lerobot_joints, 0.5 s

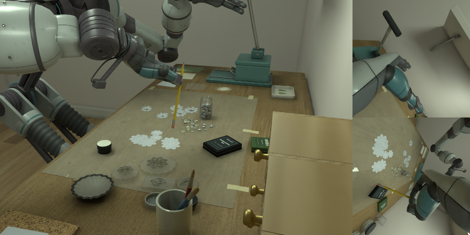R joints 123 92 -87 123 -50 38 47, 659 -335 204, 88 27 -40, -39 89 -25, 0, tips 25 47 133, 28 67 135, 9 55 82. L joints 71 49 -8 141 41 -82 130, 683 209 365, 62 -76 -19, -71 -65 26, 119, tips 21 13 152, 30 -130 154, 6 -130 154. Torso joints 282. Camera 885 -1115 451, -27 88 -39, 96 30 0
{"right_j1.pos": 123.3, "right_j2.pos": 91.5, "right_j3.pos": -86.9, "right_j4.pos": 123.3, "right_j5.pos": -50.1, "right_j6.pos": 37.9, "right_j7.pos": 46.8, "right_grip.pos": 0, "right_thumb_x.pos": 24.5, "right_thumb_y.pos": 46.7, "right_thumb_z.pos": 132.9, "right_index_x.pos": 27.5, "right_index_y.pos": 66.8, "right_index_z.pos": 135.4, "right_middle_x.pos": 8.8, "right_middle_y.pos": 54.5, "right_middle_z.pos": 81.7, "left_j1.pos": 70.8, "left_j2.pos": 48.7, "left_j3.pos": -7.6, "left_j4.pos": 141.0, "left_j5.pos": 40.7, "left_j6.pos": -81.6, "left_j7.pos": 130.3, "left_grip.pos": 100, "left_thumb_x.pos": 21.4, "left_thumb_y.pos": 13.5, "left_thumb_z.pos": 151.9, "left_index_x.pos": 29.9, "left_index_y.pos": -129.6, "left_index_z.pos": 153.6, "left_middle_x.pos": 5.8, "left_middle_y.pos": -130.1, "left_middle_z.pos": 154.5, "t1.pos": 282.4}

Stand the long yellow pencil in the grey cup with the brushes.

{"right_j1.pos": 126.7, "right_j2.pos": 97.6, "right_j3.pos": -93.2, "right_j4.pos": 116.9, "right_j5.pos": -35.1, "right_j6.pos": 27.3, "right_j7.pos": 38.0, "right_grip.pos": 0, "right_thumb_x.pos": 25.0, "right_thumb_y.pos": 49.2, "right_thumb_z.pos": 132.0, "right_index_x.pos": 28.5, "right_index_y.pos": 62.8, "right_index_z.pos": 133.4, "right_middle_x.pos": 8.8, "right_middle_y.pos": 55.5, "right_middle_z.pos": 80.7, "left_j1.pos": 70.9, "left_j2.pos": 48.8, "left_j3.pos": -7.7, "left_j4.pos": 141.0, "left_j5.pos": 40.7, "left_j6.pos": -81.6, "left_j7.pos": 130.4, "left_grip.pos": 100, "left_thumb_x.pos": 21.3, "left_thumb_y.pos": 13.5, "left_thumb_z.pos": 151.9, "left_index_x.pos": 29.9, "left_index_y.pos": -129.5, "left_index_z.pos": 153.6, "left_middle_x.pos": 5.8, "left_middle_y.pos": -130.1, "left_middle_z.pos": 154.5, "t1.pos": 282.3}
